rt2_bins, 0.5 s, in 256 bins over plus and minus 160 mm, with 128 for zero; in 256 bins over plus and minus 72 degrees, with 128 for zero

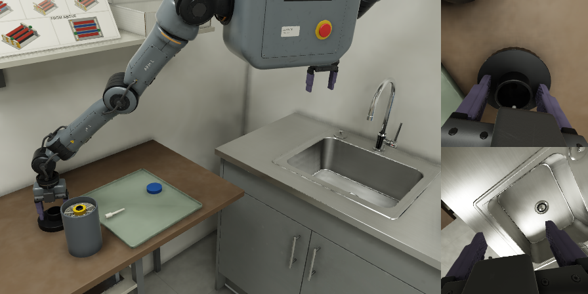R 314 -380 371, 0 0 -100, 0 -100 0, 94. L 264 662 34, 0 0 -100, 10 100 0, 72. Base. Camera -927 558 888, 81 -34 -47, -36 -93 4

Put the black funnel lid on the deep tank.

0 128 128 128 128 128 128 0 128 128 128 128 128 128 141 128 128 128
